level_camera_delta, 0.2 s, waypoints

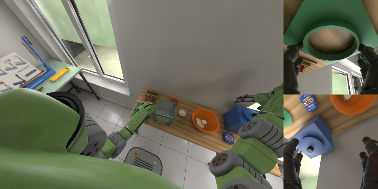R 701 551 289, 16 98 13, -64 0 77, 126, tips 18 -74 147, 18 74 147, -18 74 147, -18 -74 147. L 2 825 414, -18 89 42, -92 0 -39, 108, tips 18 61 148, 18 -63 148, -18 -70 146, -18 71 147. Base. Head 22 55. Camera 863, 0 82 58, 100 0 0

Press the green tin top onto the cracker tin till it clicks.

R500500500500499500500r500500500 L500500500500501500480t500489500i500513501m500501500r500500500 B499500500
